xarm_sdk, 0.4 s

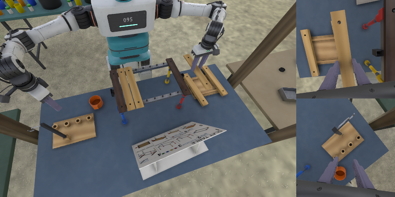R 474 -433 253, -1 0 -100, -74 -68 1, 46. L 380 365 214, 0 1 -100, 9 -100 -1, 40. Base. Camera 880 -90 854, -48 15 -86, 25 97 3
right.set_servo_cartesian([474.2, -432.6, 252.8, 179.5, 0.3, -47.4])
right.set_gripper_position(308)
left.set_servo_cartesian([379.7, 364.7, 214.4, -179.7, 0.1, 5.4])
left.set_gripper_position(265)
base.move(0.0, 0.0, 0.0)

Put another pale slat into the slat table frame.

right.set_servo_cartesian([474.2, -433.0, 252.8, 179.5, 0.4, -47.4])
left.set_servo_cartesian([386.9, 272.3, 261.1, -180.0, 0.3, 5.3])
left.set_gripper_position(225)
base.move(0.2, 0.0, 0.0)
